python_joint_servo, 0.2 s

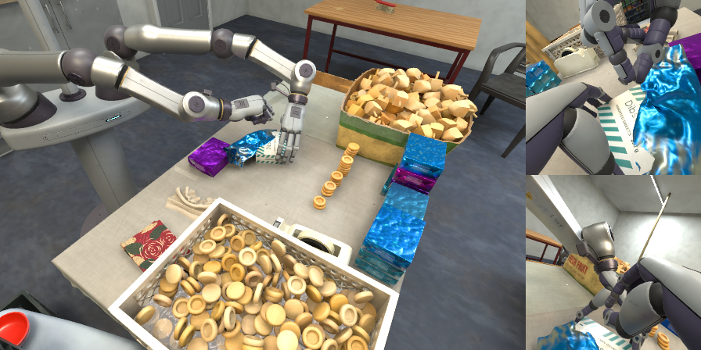R joints -42 89 48 -67 -22 56, 555 451 126, 6 61 -79, 44 69 57, 0, tips 18 44 134, 23 60 134, 6 35 95, -11 30 83. L joints 41 67 34 -153 -72 89, 602 489 29, -8 -15 -99, -75 66 -5, 106, tips 17 19 131, 29 -124 132, 5 -121 134, -18 -118 133. Camera 1157 -66 657, -54 46 -70, 62 78 4
right.servo_j([-0.734, 1.558, 0.838, -1.170, -0.392, 0.978])
right.gripper.move(0.000)
right.move_thumb(0.018, 0.044, 0.134)
right.move_index(0.023, 0.060, 0.134)
right.move_middle(0.006, 0.035, 0.095)
right.move_ring(-0.011, 0.030, 0.083)
left.servo_j([0.719, 1.164, 0.599, -2.675, -1.257, 1.554])
left.gripper.move(0.106)
left.move_thumb(0.017, 0.019, 0.131)
left.move_index(0.029, -0.124, 0.132)
left.move_middle(0.005, -0.121, 0.134)
left.move_ring(-0.018, -0.118, 0.133)

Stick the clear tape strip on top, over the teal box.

right.servo_j([-0.707, 1.562, 0.831, -1.258, -0.461, 0.890])
right.move_thumb(0.018, 0.049, 0.132)
right.move_index(0.023, 0.057, 0.134)
right.move_middle(0.005, 0.033, 0.090)
right.move_ring(-0.011, 0.029, 0.078)
left.servo_j([0.718, 1.165, 0.596, -2.678, -1.258, 1.556])
left.move_thumb(0.017, 0.013, 0.132)
left.move_index(0.034, -0.113, 0.136)
left.move_middle(0.001, -0.117, 0.134)
